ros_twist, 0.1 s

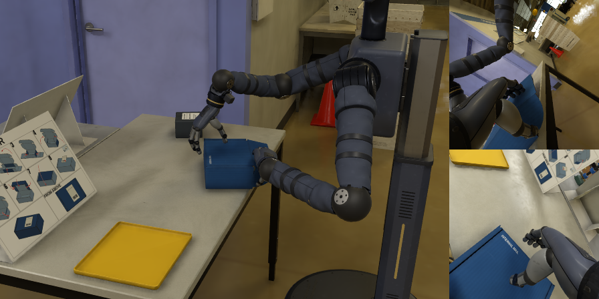R 528 96 884, -23 -17 -96, 77 56 -29, 80, tips 15 -1 124, 21 94 126, 4 94 126, -13 95 122, -27 95 107. L 351 97 815, 43 -48 -76, -5 83 -55, 80, tips 15 1 124, 21 -94 125, 4 -95 125, -12 -94 122, -27 -95 107. Base. Camera -48 1661 1572, 30 -87 -39, -95 -32 1

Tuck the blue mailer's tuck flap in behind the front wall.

right_twist: {linear: {x: 0.004, y: 0.008, z: -0.012}, angular: {x: 0.00, y: 0.00, z: 0.00}}
right_gripper: {position: 0.080}
right_thumb: {thumb_x: 0.000, thumb_y: 0.000, thumb_z: 0.000}
right_index: {index_x: 0.000, index_y: 0.000, index_z: 0.000}
right_middle: {middle_x: 0.000, middle_y: 0.000, middle_z: 0.000}
right_ring: {ring_x: 0.000, ring_y: 0.000, ring_z: 0.000}
right_little: {little_x: 0.000, little_y: 0.000, little_z: 0.000}
left_twist: {linear: {x: 0.000, y: 0.000, z: 0.000}, angular: {x: 0.00, y: 0.00, z: 0.00}}
left_gripper: {position: 0.079}
left_thumb: {thumb_x: 0.000, thumb_y: 0.000, thumb_z: 0.000}
left_index: {index_x: 0.000, index_y: 0.000, index_z: 0.000}
left_middle: {middle_x: 0.000, middle_y: 0.000, middle_z: 0.000}
left_ring: {ring_x: 0.000, ring_y: 0.000, ring_z: 0.000}
left_little: {little_x: 0.000, little_y: 0.000, little_z: 0.000}
cmd_vel: {linear: {x: 0.000, y: 0.000}, angular: {z: 0.00}}
